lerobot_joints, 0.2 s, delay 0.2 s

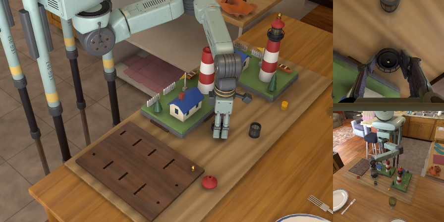R joints -68 101 92 110 80 84 -78, 686 105 38, 0 0 -100, 60 -80 0, 57. Torso joints 586. Base. Camera 1195 -737 996, -49 55 -68, 75 66 0
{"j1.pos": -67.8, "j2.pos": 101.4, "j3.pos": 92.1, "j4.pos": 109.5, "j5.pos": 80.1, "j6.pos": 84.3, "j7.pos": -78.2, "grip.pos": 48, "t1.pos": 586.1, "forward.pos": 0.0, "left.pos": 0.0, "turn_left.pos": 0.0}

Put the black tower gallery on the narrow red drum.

{"j1.pos": -72.2, "j2.pos": 108.0, "j3.pos": 83.2, "j4.pos": 109.0, "j5.pos": 71.0, "j6.pos": 90.3, "j7.pos": -78.6, "grip.pos": 43, "t1.pos": 586.1, "forward.pos": 0.0, "left.pos": 0.1, "turn_left.pos": 0.0}
